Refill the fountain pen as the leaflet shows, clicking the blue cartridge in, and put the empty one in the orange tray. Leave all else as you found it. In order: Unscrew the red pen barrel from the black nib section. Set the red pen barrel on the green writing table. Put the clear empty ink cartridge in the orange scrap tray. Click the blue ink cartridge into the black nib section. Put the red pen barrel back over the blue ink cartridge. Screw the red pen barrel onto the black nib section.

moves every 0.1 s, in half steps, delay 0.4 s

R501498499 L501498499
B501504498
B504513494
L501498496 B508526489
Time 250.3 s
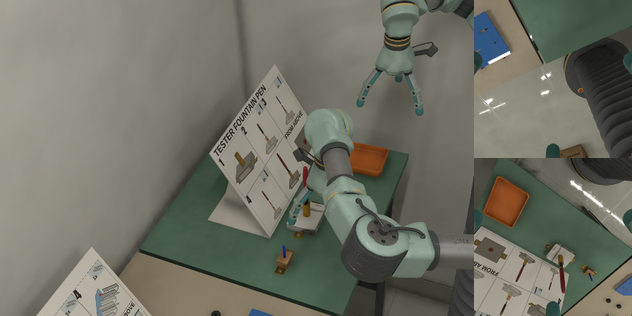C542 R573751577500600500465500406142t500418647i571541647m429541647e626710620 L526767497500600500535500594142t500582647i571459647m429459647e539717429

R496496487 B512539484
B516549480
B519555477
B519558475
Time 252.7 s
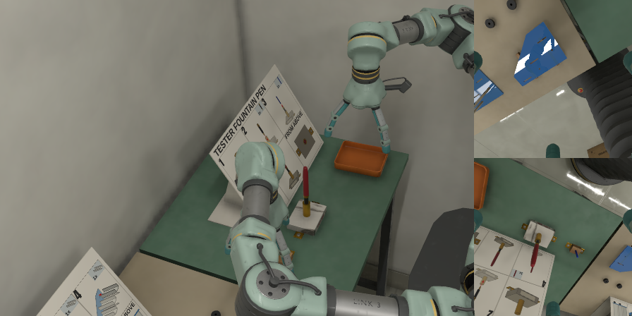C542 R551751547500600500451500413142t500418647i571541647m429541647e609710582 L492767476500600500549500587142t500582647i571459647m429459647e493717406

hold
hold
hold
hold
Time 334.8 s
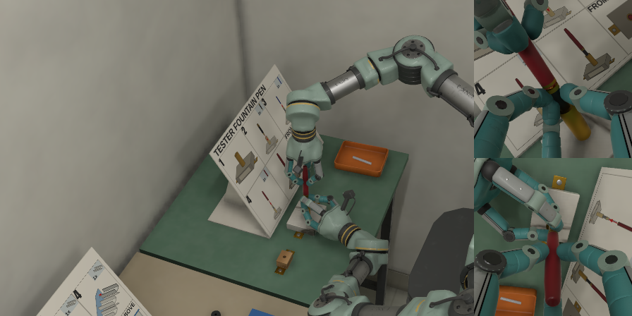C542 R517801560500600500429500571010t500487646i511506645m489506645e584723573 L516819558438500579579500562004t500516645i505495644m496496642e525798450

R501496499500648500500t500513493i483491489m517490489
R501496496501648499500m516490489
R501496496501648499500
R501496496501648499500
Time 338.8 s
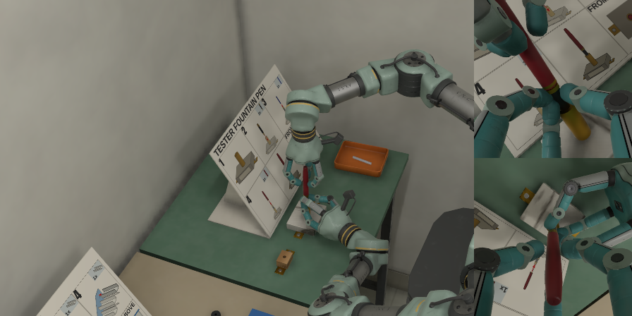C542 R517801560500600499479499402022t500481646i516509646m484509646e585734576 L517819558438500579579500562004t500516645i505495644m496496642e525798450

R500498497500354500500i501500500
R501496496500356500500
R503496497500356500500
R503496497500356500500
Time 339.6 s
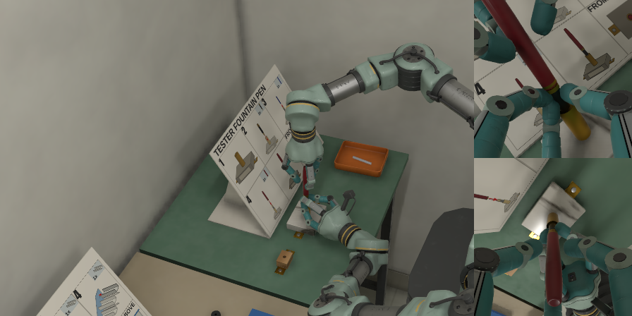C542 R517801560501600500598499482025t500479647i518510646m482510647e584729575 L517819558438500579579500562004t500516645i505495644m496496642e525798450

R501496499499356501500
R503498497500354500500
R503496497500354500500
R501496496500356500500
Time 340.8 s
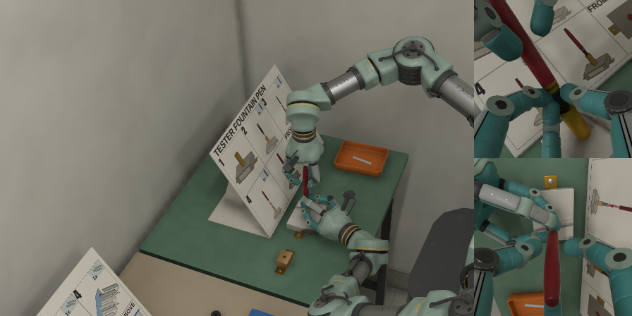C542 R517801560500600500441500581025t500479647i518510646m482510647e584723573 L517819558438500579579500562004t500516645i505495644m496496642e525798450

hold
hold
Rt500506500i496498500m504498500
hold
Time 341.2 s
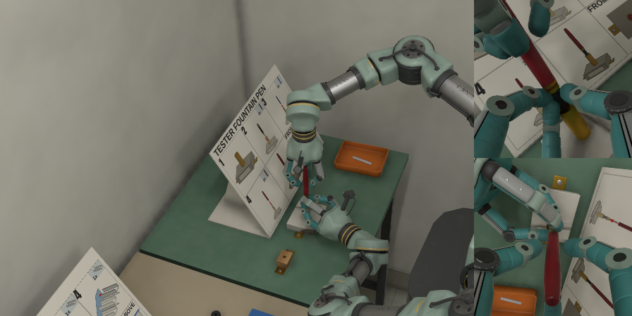C542 R517801560500600500428500570025t500479647i518510646m482510647e584723573 L517819558438500579579500562004t500516645i505495644m496496642e525798450

Rt500506500i496498500m504498500
Ri496498500m504498500
Rt500502499i498499499m502499499
Rt500507497i492495496m508495496
R501498499500524500500t500508496i491495495m509494495
R501498499500568500500i493496497m508495496
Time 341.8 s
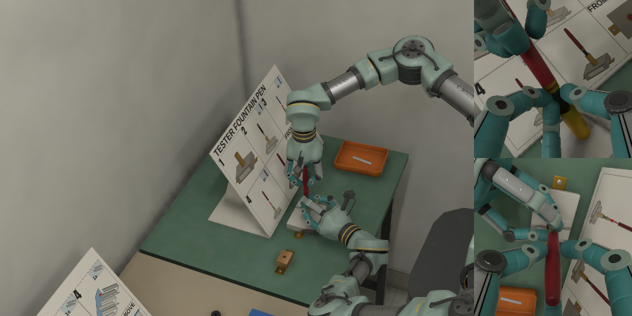C542 R517801560500600500428500570015t500486647i515508646m486508647e584723573 L517819558438500579579500562004t500516645i505495644m496496642e525798450

R501496499500608500500i493496497
R500496497501632501500
R501496496501642501500i492495495m508495495
R501498496500646500500t500508497i491495495m509494495
R503498497500648500500t500509496i490495494m510493494
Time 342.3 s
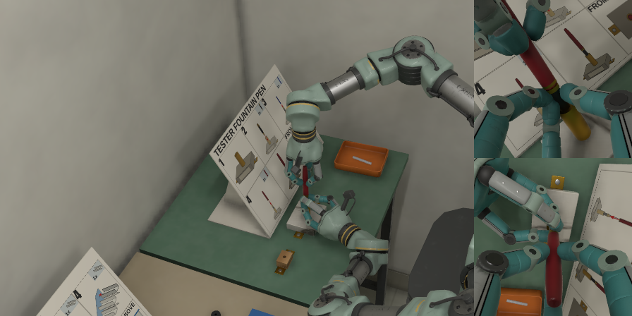C542 R517801560500600500437500578010t500488646i512507645m488507646e584723573 L516819558438500579579500562004t500516645i505495644m496496642e525798450

R501496499500648500500
R501496499500648500500t500508496
R501496496500646500500i491495495m509494495
R501498496500646500500
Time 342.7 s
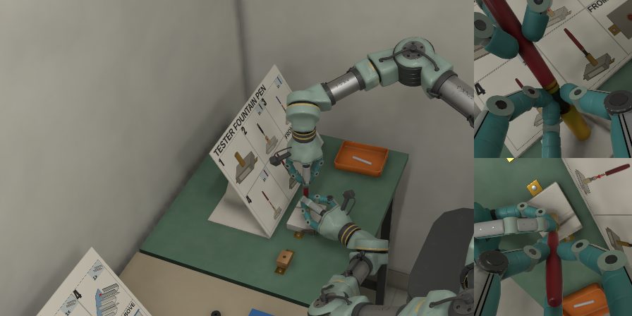C542 R517801560500600500507500600010t500488646i512506645m489507646e584725574 L517819558438500579579500562004t500516645i505495644m496496642e525798450

R501498496501646499500t500507496i492496496e494508497
R503498497501648499500
R500496497501648499500m508495496
R500496497500648500500t500508496i491495495m509494495
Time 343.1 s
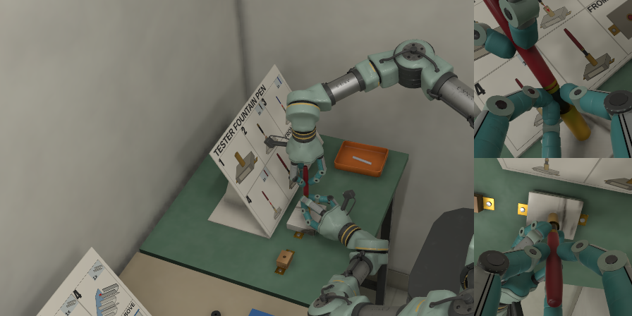C542 R517801560500600500578500563010t500488646i512507645m489507646e584726574 L517819558438500579579500562004t500516645i506495644m496496642e525798450

R501498499500648500500t500509496i489495494m511493494
R503498497500646500500
R503498497500646500500
R501496496500646500500
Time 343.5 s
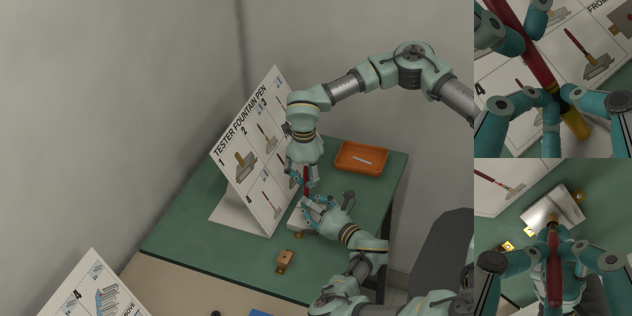C542 R517801560500600500599500487010t500488646i512507645m489507646e584728575 L517819558438500579579500562004t500516645i506495644m496496642e525797450

R501496496501648499500
R500496497501648499500t500508496i490495495m510493495
R501498499501648499500
R500498497500648500500i491495495m509494495
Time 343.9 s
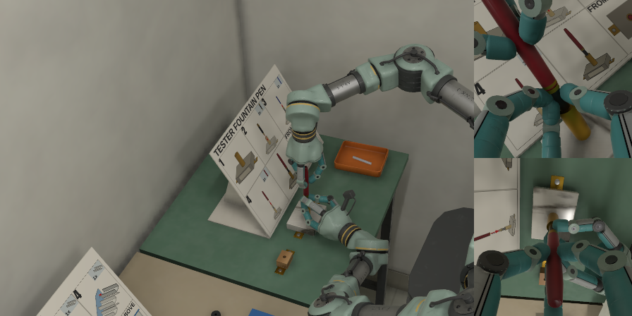C542 R517801560500600499559500419010t500488646i512507645m489507646e585730575 L517819558438500579579500562004t500516645i506495644m496496642e525797450

R503498497500648500500t500507496
R503496497500646500500t500507497m508494495
R501496496500646500500i492496496
R500498497500622500500i491496495
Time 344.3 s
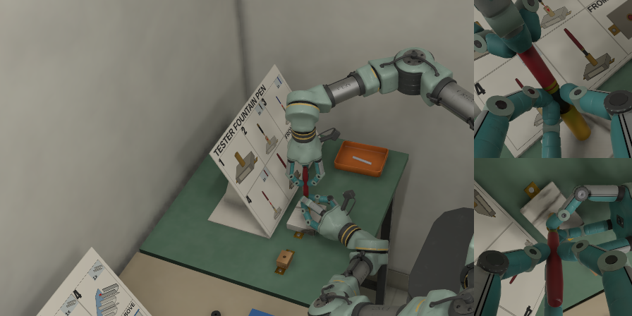C542 R517801560500600500481500402010t500488646i512507645m489507646e585733576 L517819558438500579579500562004t500516645i505495644m496496642e525797450

R500498497500580500500
Ri492496496m507495496
hold
hold
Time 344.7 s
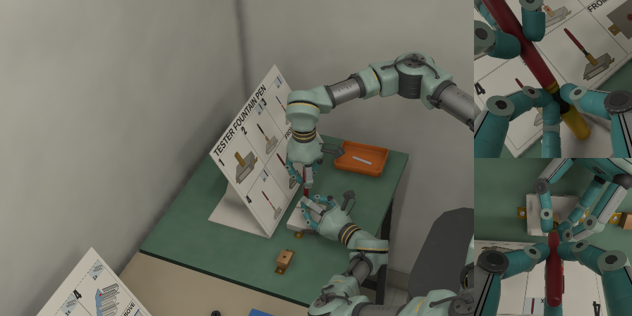C542 R517801560500600500416500446010t500488646i512507645m489507646e585736576 L517819558438501579579500562004t500516645i505495644m496496642e525797450

hold
R501496496500492500500t500505498i494497497m505496497
R501496496500476500500t500502499i498499499m502499499
R501496496501440501500t500499500i501500500m499500500
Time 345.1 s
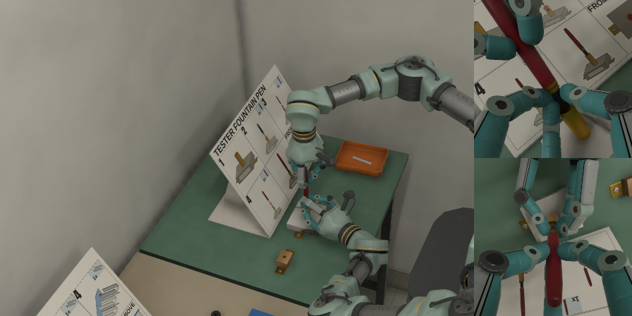C542 R517801560500600499402500478010t500488646i512507645m488507646e585738576 L516819558438501579579500562004t500516645i505495644m496496642e525797450

R501498496501402501500t500498500i502501500m498501500
R503498497500374500500t500497500i503501500m498502500
R501498499500362500500t500496500i504502500m497503500
R501496499500356500500t500494500i504502501m496503500
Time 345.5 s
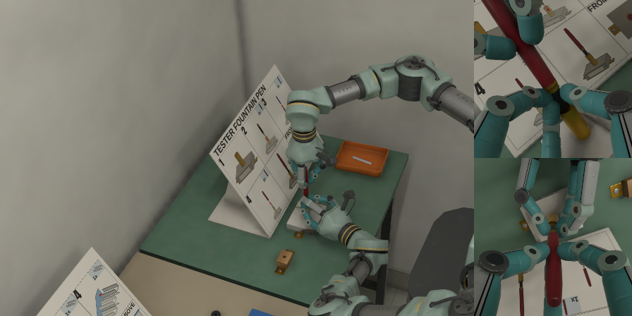C542 R517801560500600499403500475011t500487647i512507646m488507646e585738576 L516819558438501579579500562004t500516645i505495644m496496642e525797450

R500496497500356500500
R501496496500356500500
R500496497501356501500i501501500
R503496497500354500500
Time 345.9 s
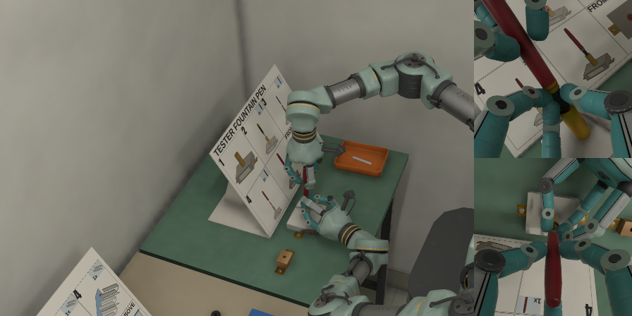C542 R517801560500600499435500424017t500484647i515508646m486508646e585735576 L517819558438500579579500562004t500516645i505495644m496496642e525797450

R503498497500354500500
R503496497500354500500
R500496497500356500500
R500498497500356500500
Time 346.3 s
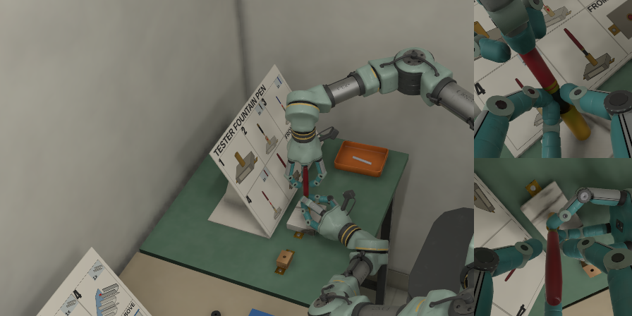C542 R517801560500600500509500400025t500479647i517510646m482510646e585732576 L517819558438500579579500562004t500516645i505495644m496496642e525797450

R500496497500356500500
R503498497500354500500
R503496497499354501500
R503498497500354500500
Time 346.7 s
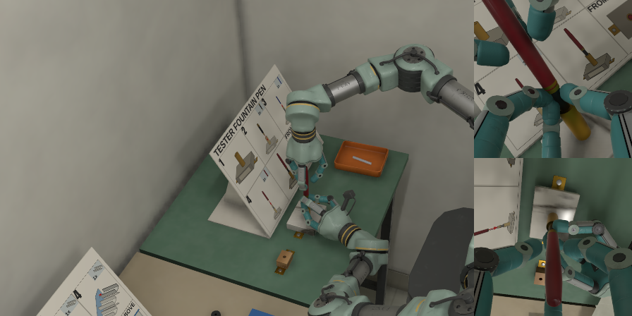C542 R517801560500600500578499437025t500479647i518510646m482511646e585729575 L517819558438500579579500562004t500516645i505495644m496496642e525797450

R500496497499354501500
R501496496500354500500
R500496497500356500500
R501498499501356501500
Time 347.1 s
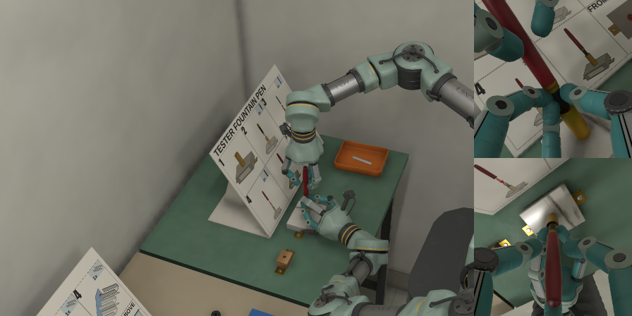C542 R517801560501600500599499513025t500479647i518510646m482511646e584727574 L517819558438500579579500562004t500516645i505495644m496496642e525797450

R503498497500362500500
R503498497500400500500
R500496497500442500500
hold
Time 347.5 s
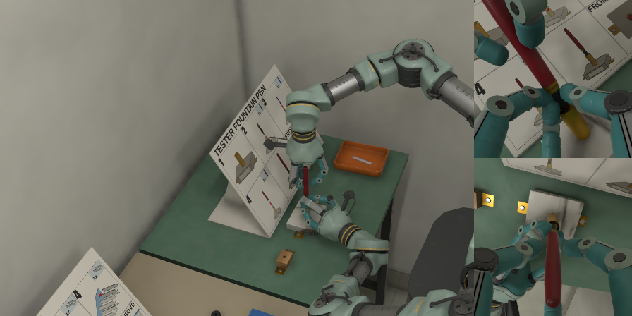C542 R517801560500600500559500580025t500479647i518510646m482511646e584725574 L517819558438500579579500562004t500516645i505495644m496496642e525797450

hold
hold
hold
hold
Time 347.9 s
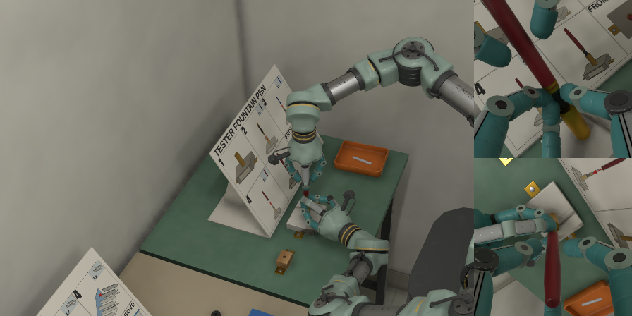C542 R517801560500600500503500600025t500479647i518510646m482511646e584724573 L517819558438500579579500562004t500516645i505495644m496496642e525797450

R503496497t500505500i496498500m504498500
R506498497
Rt500505500i496498500m504498500
Rt500505500i496498500m504497500
Rt500501500i499499500m501499500
Rt500505497i494496497m506496497
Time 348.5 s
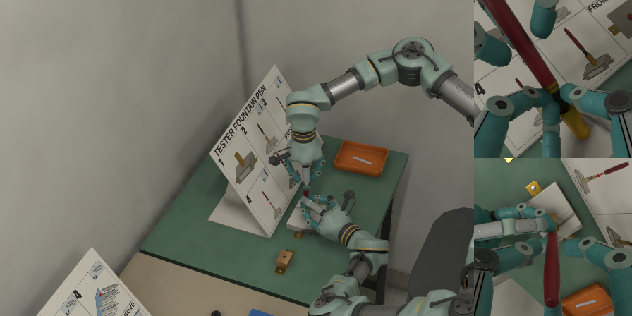C542 R517801560500600500499500600024t500480647i517510646m483510646e584724573 L517819558438500579579500562004t500516645i505495644m496496642e525797450

Rt500509495i489493494m511494494
Rt500506497i493496496m507496496
Rt500507497i491494495m508495496
Rt500509496i489493493m510494494
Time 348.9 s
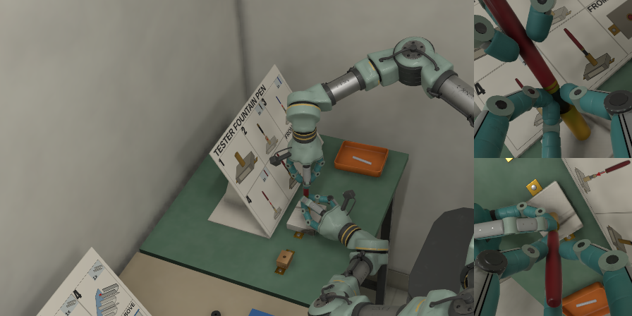C542 R517801560500600500499500600014t500486647i513508647m487507647e584724574 L517819558438500579579500562004t500516645i506495644m496496642e525797450

Rt500510495i488493493m511494493
R501496496500508500500i487492493m512494493
R501496496500542500500t500511495
R500496497500584500500i487492492m512493493
R501496499500616500500
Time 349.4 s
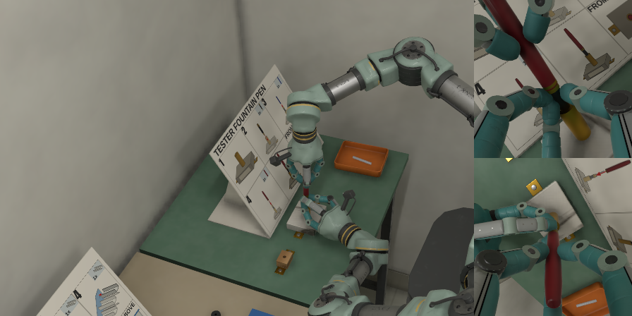C542 R517801560500600500499500600010t500487646i512507645m489506645e584724574 L517819558438500579579500562004t500516645i506495644m496496642e525797450

R501496499500630500500t500511494i485492491m512492492
R501496499501636501500t500512493i484492490m513491491
R501496496500638500500t500513493i483491489m515490490
R501496496500638500500
